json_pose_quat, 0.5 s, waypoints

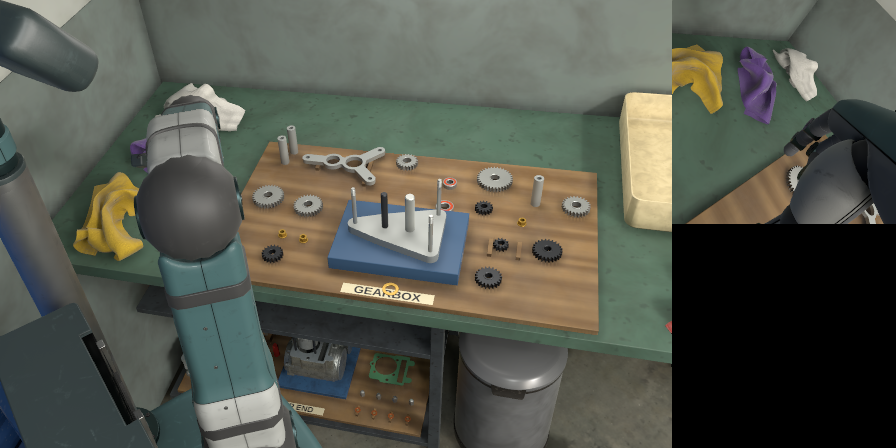R 220 466 173, -5 3 -100, 43 90 0, 55, tips 15 -1 124, 15 94 125, 6 44 75. Base. Camera -69 -478 930, 37 64 -67, 83 -55 -7
{"arm": {"position": [0.220, 0.466, 0.173], "rotation": [0.029, -0.223, -0.974, -0.007], "gripper": 0.055, "thumb": [0.015, -0.001, 0.124], "index": [0.015, 0.094, 0.125], "middle": [0.006, 0.044, 0.075]}, "base": [0.000, 0.000, 0.000]}

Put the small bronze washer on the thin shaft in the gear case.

{"arm": {"position": [0.228, 0.434, 0.054], "rotation": [0.087, -0.321, -0.943, -0.027], "gripper": 0.024, "thumb": [0.016, 0.022, 0.106], "index": [0.016, 0.071, 0.107]}}
